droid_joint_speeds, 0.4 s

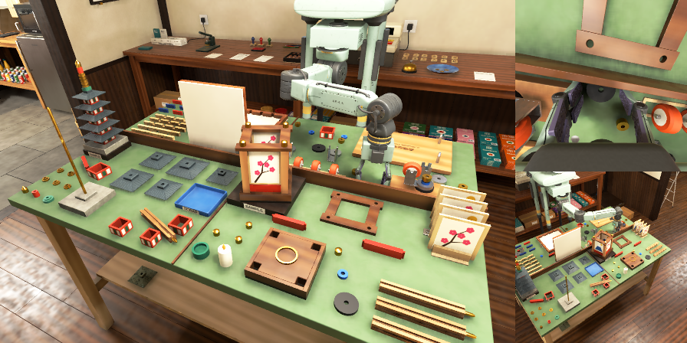R joints 12 99 -88 79 99 -94 57, 748 282 31, 0 0 -100, 18 -98 0, 62. Torso joints 595. Base. Camera 1622 347 642, -73 -39 -56, -43 90 -5

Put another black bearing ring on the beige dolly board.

[0.00, -0.04, -0.02, 0.01, -0.03, 0.03, 0.01, 0.48, 0.000, 0.000, 0.000, 0.000]
